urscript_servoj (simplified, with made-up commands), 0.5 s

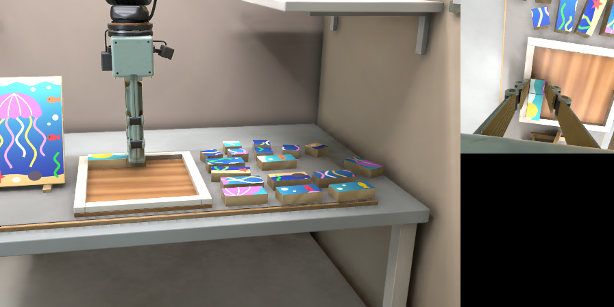R joints 19 53 85 -1 41 -109, 874 -295 796, 0 -1 -100, -100 -1 0, 43. Torso joints 76. Base. Camera -298 -250 1164, 93 -20 -31, -20 -98 2
servoj([0.3330, 0.9280, 1.4900, -0.0125, 0.7193, -1.9004])
rq_move(192)
set_torso([0.076])
set_base([0.000, 0.000, 0.0000])

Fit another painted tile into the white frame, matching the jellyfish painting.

servoj([0.3358, 0.9122, 1.4842, -0.0124, 0.7406, -1.9034])
